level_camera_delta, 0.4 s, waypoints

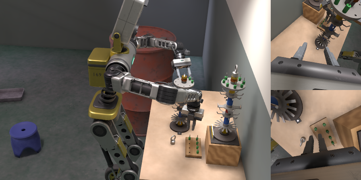R 310 1099 1434, -1 100 0, 92 0 -38, 16. L 304 958 1733, 19 68 -70, -97 0 -26, 56. Base. Camera 1205, 0 52 86, 100 -1 0

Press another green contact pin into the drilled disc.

R500519500500500500500 L500500500 B500500500
